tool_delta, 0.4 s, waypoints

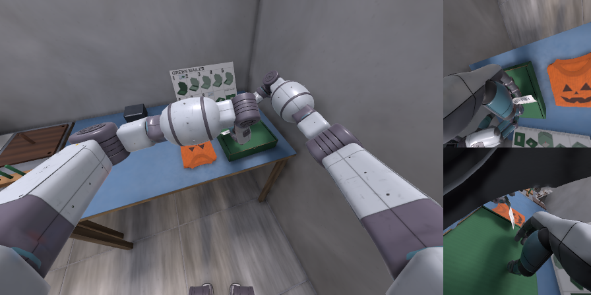R 119 556 659, -16 99 -6, -94 -17 -28, 57, tips 22 16 152, 30 92 155, 6 93 154. L 47 488 517, -34 50 80, -56 -79 25, 18, tips 22 -39 154, 30 -77 154, 6 -77 154. Base. Head 0 50. Camera 1456, 0 77 64, 100 0 0

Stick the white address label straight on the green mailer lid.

R500498484511499501494t499507501i500501500m500501500 L474496507499502503499t500500500i500500501m501499500 B500500500
